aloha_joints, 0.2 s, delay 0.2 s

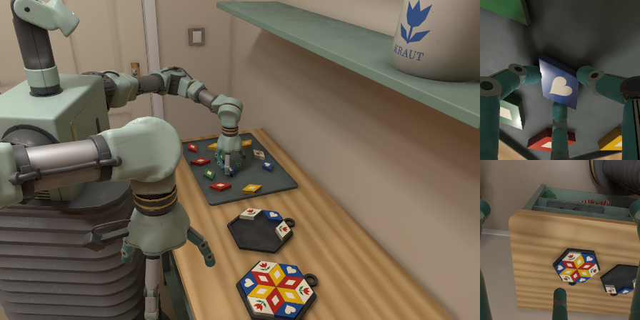R joints -16 119 26 120 -92 99 99, 355 -372 284, 0 0 -100, 0 100 0, 142, tips 0 -82 147, 71 41 147, -71 41 147. L joints 67 66 -79 107 -133 99 35, 433 381 24, 0 0 -100, 91 41 0, 42, tips 0 28 147, 25 -15 147, -25 -15 147. Torso joints 394. Base. Camera 468 -773 749, 0 86 -51, 100 2 4
[1.161, 1.155, -1.381, 1.873, -2.317, 1.727, 0.607, 0.29, 0.000, 0.028, 0.147, 0.025, -0.015, 0.147, -0.025, -0.015, 0.147, -0.282, 2.084, 0.462, 2.100, -1.607, 1.725, 1.731, 1.00, 0.000, -0.082, 0.147, 0.071, 0.041, 0.147, -0.071, 0.041, 0.147, 0.394, 0.000, 0.000, 0.000]

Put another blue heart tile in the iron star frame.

[1.236, 1.139, -1.385, 1.901, -2.312, 1.812, 0.546, 0.19, 0.000, 0.021, 0.144, 0.019, -0.010, 0.145, -0.017, -0.009, 0.143, -0.283, 2.084, 0.462, 2.100, -1.607, 1.725, 1.731, 1.00, 0.000, -0.082, 0.147, 0.071, 0.041, 0.147, -0.071, 0.041, 0.147, 0.394, 0.000, 0.000, 0.000]
